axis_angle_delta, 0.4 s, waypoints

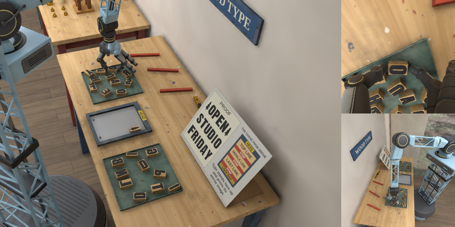R 666 3 891, 1 -3 -100, 40 -91 3, 55, tips 0 -40 176, 30 124 157, 0 38 178, -30 125 157. Base. Camera -603 -1003 2139, 64 31 -71, 49 -87 5

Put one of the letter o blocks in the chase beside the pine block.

position: 0.0 0.0 0.0; gripper: 3.3; thumb: 0.0 0.5 -0.1; index: 0.0 -0.2 0.2; middle: 0.0 -0.5 0.0; ring: 0.0 -0.3 0.3
